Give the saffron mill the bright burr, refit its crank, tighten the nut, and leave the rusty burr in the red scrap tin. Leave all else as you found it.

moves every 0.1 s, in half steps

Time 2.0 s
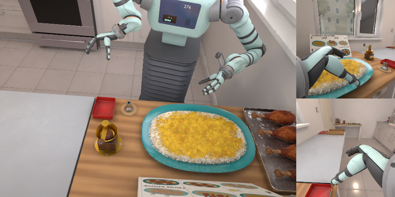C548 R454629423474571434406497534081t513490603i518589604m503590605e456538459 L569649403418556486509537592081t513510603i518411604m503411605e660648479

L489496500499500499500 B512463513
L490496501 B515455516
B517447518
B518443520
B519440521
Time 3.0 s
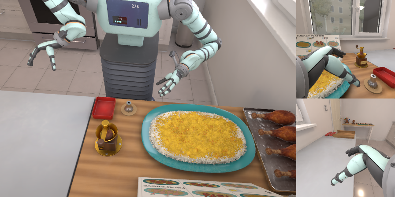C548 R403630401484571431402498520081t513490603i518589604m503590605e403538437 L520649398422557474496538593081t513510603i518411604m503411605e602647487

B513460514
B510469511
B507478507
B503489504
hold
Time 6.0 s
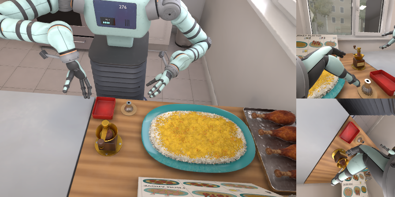C548 R442633371499554416561567542081t513490603i518589604m503590605e365596421 L511649396422556471493538592081t513510603i518411604m503411605e587647488

R432476496556592417500e444554557
R435476499553584426500e450542557
R442474501546570438500e460530550
R452474502537556450500e468524542
R463476502527542462500e478516532
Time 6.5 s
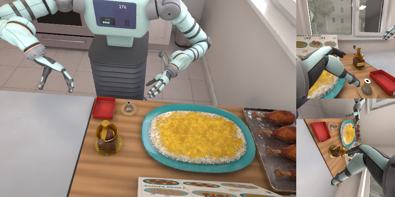C548 R428628372495586449600508503081t513490603i518589604m503590605e353606435 L511649396423556471493538592081t513510603i518411604m503411605e587647488

R477484503517526478500e487510521
R489490503507512490500
hold
R501498501500500500500
hold
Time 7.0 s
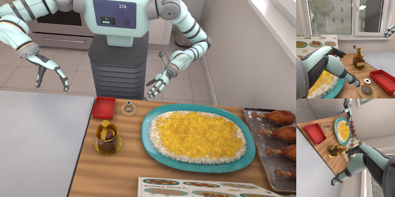C548 R425627372499590456600497491081t513490603i518589604m503590605e351607438 L511649396423556471493538592081t513510603i518411604m503411605e587647488

hold
R500496503
hold
R500494506
R500494506
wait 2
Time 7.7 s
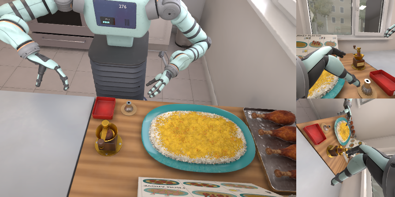C548 R425626372499590456600497491081t513490603i518589604m503590605e351607438 L511649396423556471493538592081t513510603i518411604m503411605e587647488

R500498500t500504501i500497501m500496500 L493488493497506494500t500497501i500503501m500504500
R500500500t500509501i500491501m500491500 L486476483496514490500t500491501i500509501m500509500
R500502500t500511501i500489501m500488500 L479466473496520484500t500488501i500511501m500512500
R500504500t500513500i500488500m500488500 L472460466493526479500t500488500i500512500m500512500
R500504497t500511500i500489500m500488500 L469458463492528477500t500489500i500510500m500512500
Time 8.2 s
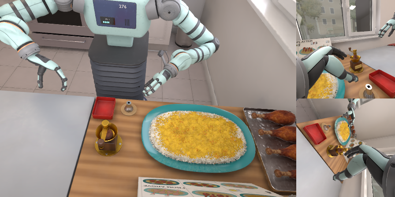C548 R425627372499590456600497491064t513501605i518577606m503578605e351608438 L506643390426564480512541590064t513499605i518423606m503422605e593639471

R499504499t500511500i500489500m500488500 L469458463492528477500t500489500i500511500m500512500
R500504500i500489500m500488500 L469460463492530477500t500488500i500511500m500512500
R500504500t500505500i500496500m500495500 L469462463493530476500t501485498m500504499
R499506499t500504500i500495500m500496500 L469466463493530476500t500500499i500501500m500501500e485436411
R497506497t500504500m500498500 L468468461492530477500t500499500i500502500m500502500
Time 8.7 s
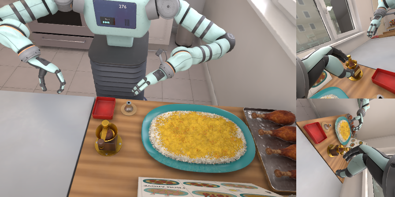C548 R425629371499590456600497491041t513511605i518565606m503565605e351609438 L499635381437578493542541581035t513483604i518436606m504435605e595618443

R500506497t500504500 L466472463492528477500t501483496i500515497m500509499
R500508497t501513498i500491498m500495499 L466478463490528476500t500499501i500502500m500502500
R500508497t500501500i500500499m500499500 L466484463492530477500t501488498i500508498m500505499
R500508497t500499500i500502500 L466488466492530477500t499509502i500493501m500497501
R500508497 L466492466492530477500
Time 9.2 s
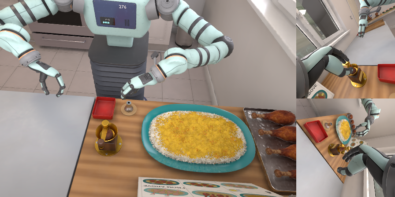C548 R425632369499590456600497491031t513518604i518561605m504562605e352611438 L490630369458591503574533559022t514476603i518443604m504440605e583612424

R500506497m500501500 L466498463492528477500
R500504497m500501500 L466502463490528476500m500499500
R500504497 L466506466490528476500
R500504500500498500500 L466510466492528474500
R500504500 L468512464492528477500
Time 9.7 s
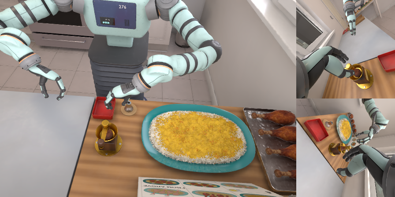C548 R424635368499590456600497492034t513516604i518563605m504563605e352612438 L481633358481598504593517533034t512484605i518437605m503437605e565608409

R500504500 L469514466492528477500
R501504499 L471514467492526477500
L476512476493522482500
R501500501 L482508484493516487500
L492502491
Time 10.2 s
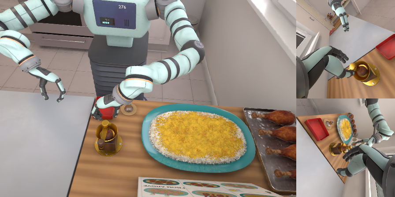C548 R424636367500590456600497492034t513516604i518563605m504563605e353613437 L474637350499600501600501510035t512484605i518437605m503437605e547604402

hold
L503498503500500500500
hold
hold
hold
hold
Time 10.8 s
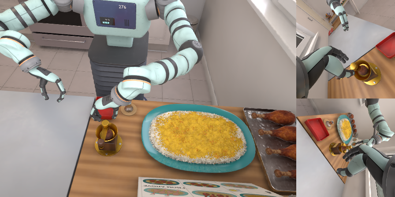C548 R424636367500590456600497492034t513516604i518563605m504563605e353613437 L473637349500600500600500509035t512484605i518437605m503437605e546604402

L504494504
hold
R501498501
hold
L500496503
R503496503
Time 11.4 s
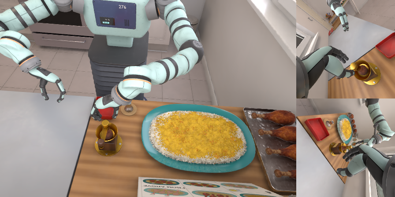C548 R424636367500590456600497492034t513516604i518563605m504563605e353613437 L474637349500600500600500509035t512484605i518437605m503437605e546604402

L500506503
L496524501
L493538501
L492540500
L494530500
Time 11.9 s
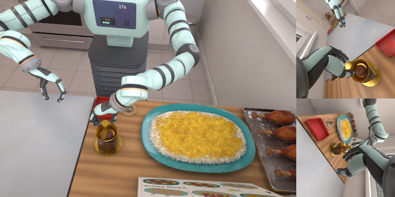C548 R425636367500590456600497492034t513516604i518563605m504563605e353613437 L472645349500600500600500509035t512484605i518437605m503437605e545608402

hold
L501500504
hold
hold
L503496500t500493500i500505500m500505500
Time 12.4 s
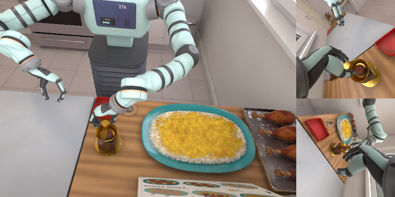C548 R425636367500590456600497492034t513516604i518563605m504563605e353613437 L472646349500600500600500509035t512484605i518437605m503437605e544609402

L501496499499502499500
Li500505500m500505500
L501498501500500500500t500494500i500505500m500505500
Lt500500499i500505500m500505500
Li500501500m500505500
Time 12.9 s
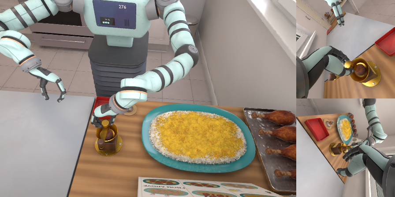C548 R425636367500590456600497492034t513516604i518563605m504563605e353613437 L472646349500600500600500509022t513479605i518443606m503445606e544609402

Lt500498500i500502500m500501500
Lt501488498i500507498m500502499
Lt502479494i499512496m500504498
Li499512496m500505498
Lt501481494i499512496m500506498
L501496501500492500500t501481494i499513496
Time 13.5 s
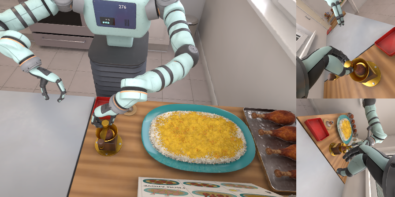C548 R425636367500590456600497492034t513516604i518563605m504563605e353613437 L472646349500600500600500509019t513476604i518444605m503446605e544609402

L501496501500454500500
L501496501500414500500t501478492i499515495m501507497
L503496503499396501500t502476491i499516495
L503496503499394501500t502475491m501507497
L501496501500394500500m500508497
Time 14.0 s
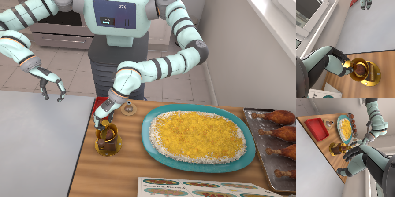C548 R425636367500590456600497492034t513516604i518563605m504563605e353613437 L472646349501600500574499567018t513476604i518444605m503446605e552604403

L501496501499400501500i499517494
L501496501497436503500
L503496500
hold
hold
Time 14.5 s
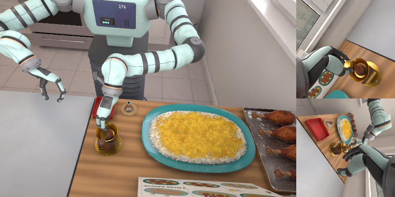C548 R424636367500590456600497492034t513516604i518563605m504563605e353613437 L472646349500600499525501597017t512476605i519445605m503447605e547601401

L501496499500506500500t503481494i498512496m501505498
L500496497500514500500t501493498i499504499m500502499
L497496494501526501500t499500500i500499500m500499500
L494498491501534501500t499500500i501498500m500498500
L494498491500536500500t500499499i501497500m500497500
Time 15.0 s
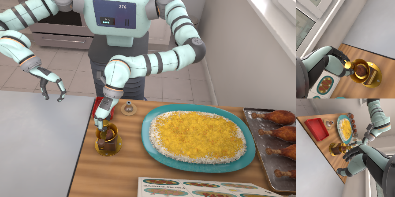C548 R425636367500590456600497492034t513516604i518563605m504563605e353613437 L471646348500600499542500591024t512482605i519445605m503446605e548602402

R500498500 L492498491500536500500t500498499i500496500m500497500
L482498493501530501500t500499499i500494500m500494500
L472498494501520501500t500501499i499491500m500490500
L469498488500510503500i499493500
L475496480t501494499
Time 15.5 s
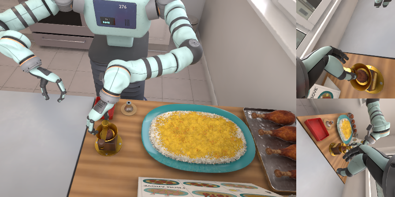C548 R425636367499590456600497492034t513516604i518563605m504563605e353613437 L466647346501600500561500579047t513496605i518436605m503437605e544604401

L490494473t499489499m501498500
L507496470500502500500t496487499
L529496478t493489499
L544498493t490493499
L547498513t490500500
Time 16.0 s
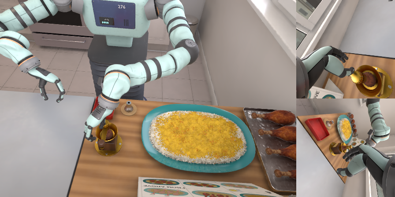C548 R424637367500590456600497492034t513516604i518563605m504563605e353613437 L468646340501600500561500579030t515477603i518434605m504435605e544603401

L536498529t493506501
L507496533t496509501
L480496528t502507501
L469498517t504505501
L466498505t506502501
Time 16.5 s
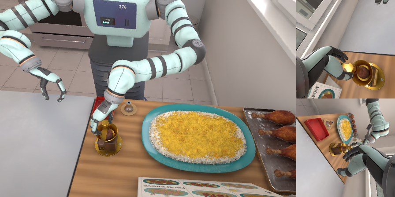C548 R425636367500590456600497492034t513516604i518563605m504563605e353613437 L469646346501600500561500579043t506490604i518434605m504435605e548604402

L468496493t508497501
L475496483t508491501
L490496473t505486500
L506498469t500485499
L527498479t495488499
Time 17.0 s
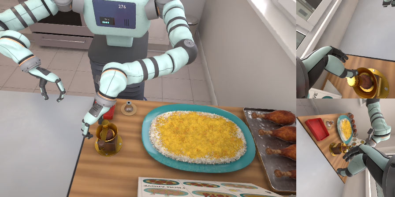C548 R424636367500590456600497492034t513516604i518563605m504563605e353613437 L464646342501600500561499579039t521486604i518434605m504435605e541604400

L542498495t493493499
L548498512t491500500
L539500526t490508501
L512500533t493514502
L483498531t497514502
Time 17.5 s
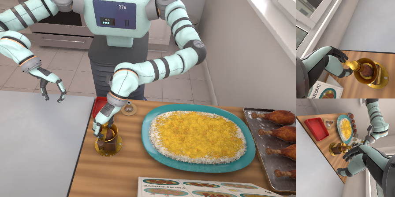C548 R425636367499590456600497492034t513516604i518563605m504563605e353613437 L472646344500600500561500579033t510480603i518434605m504435605e549604402

L467496518t500510501
L465496504t503506501
L469496491t505501501
L475496483t507494501
L490496473t506488501
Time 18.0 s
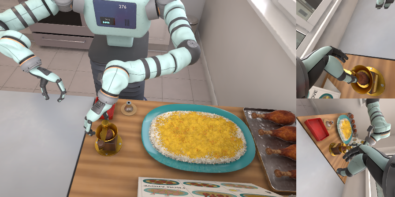C548 R425636367500590456600497492034t513516604i518563605m504563605e353613437 L465646345501600500561500579055t513502604i518434605m504435605e543604401

L506496469t502483500
L527498476t496482500
L544498491t492486499
L551500509t490494499
L545500526t488504500
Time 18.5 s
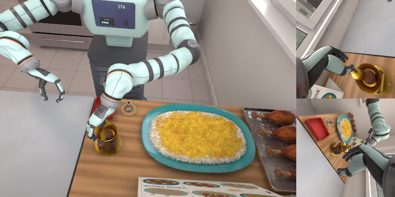C548 R424637367500590456600496492034t513516604i518563605m504563605e353613437 L470645341500600500561500579023t518470601i518434605m504435605e546604401

L522500543t490513502
L497498551t494516503
L491494534t498512501
L494496511t502506501
Lt504502500
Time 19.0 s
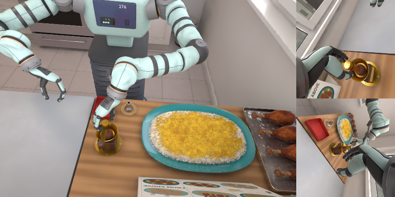C548 R424636367500590456600497492034t513516604i518563605m504563605e353613437 L471646349500600500561500579040t508487604i518434605m504435605e551604403

L503498500t504500500
L500496500
L483496491
L465498481
L466498477
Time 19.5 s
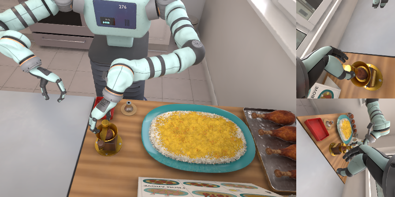C548 R425636367499590456600497492034t513516604i518563605m504563605e353613437 L469646347500600500562500579042t512489604i518434605m504435605e546604402

L476496476t501495500
L493498470499500501500t499489500
L510498468t496487500
L531498478t492489500
L545500495t489494500
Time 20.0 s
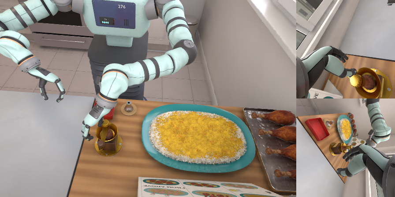C548 R424636367500590456600496492034t513516604i518563605m504563605e353613437 L466645340500600500561500579035t518482604i518434605m504435605e542604401

L547500513t491500500
L538498527t494505500
L510496533t499507500
L480496528t502506500
L469498517t503504500
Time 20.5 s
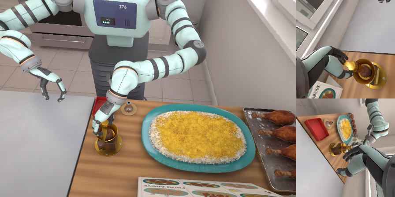C548 R425636367499590456600497492034t513516604i518563605m504563605e353613437 L471646345500600499561500579038t508485604i518434605m504435605e549605402

L466498505t505502501
L469496494t508497501
L475496483t509490501
L488496473t506485500
L506498469t500482500
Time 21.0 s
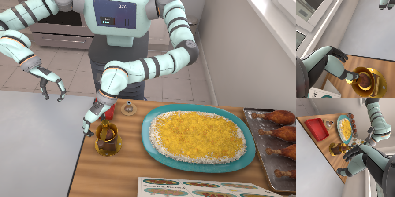C548 R424636368500590456600497492034t513516604i518563605m504563605e353613437 L464645343500600500562500579047t520494605i518434605m504435605e541604401

L529498478t495486499
L544500493t493492499
L548500512t491499500
L539500526t491506501
L510498533t494512502e520496503
